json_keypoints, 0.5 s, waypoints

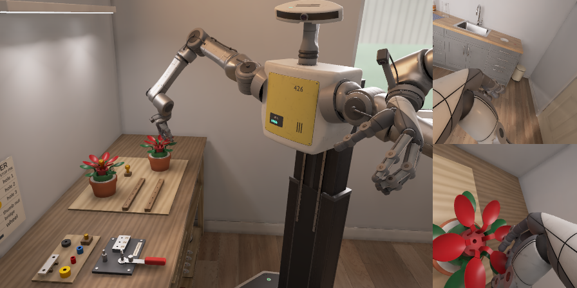R 198 -724 172, -32 14 -94, -7 -99 -13, 26, tips 13 18 135, 25 74 135, 5 45 123, -11 70 132. L 457 451 547, 68 -37 -63, -37 -92 13, 104, tips 9 10 133, 25 -112 135, 6 -113 135, -11 -113 131. Base. Camera 986 729 785, -56 -74 -37, -80 60 2
{"right": {"points": [236.6, -741.2, 284.1, 199.9, -701.6, 174.6, 196.8, -747.0, 168.8], "thumb": [13.1, 17.8, 135.2], "index": [24.8, 74.2, 135.2], "middle": [5.5, 45.3, 122.8], "ring": [-11.1, 70.0, 131.6]}, "left": {"points": [374.8, 494.8, 623.5, 433.4, 393.9, 555.6, 479.7, 507.5, 539.3], "thumb": [8.8, 9.9, 133.1], "index": [24.9, -112.5, 134.8], "middle": [6.5, -112.5, 135.3], "ring": [-11.4, -113.3, 131.3]}, "base": [0.0, 0.0, 0.000]}

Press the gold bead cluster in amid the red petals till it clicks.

{"right": {"points": [249.4, -742.5, 319.5, 216.0, -697.0, 209.7, 211.8, -754.7, 202.5], "thumb": [14.1, 23.8, 134.2], "index": [24.8, 77.2, 135.2], "middle": [6.3, 78.5, 135.8], "ring": [-11.1, 78.0, 131.7]}, "left": {"points": [374.4, 494.6, 623.6, 433.1, 393.7, 555.7, 479.3, 507.2, 539.5]}, "base": [-0.1, 0.1, 0.000]}
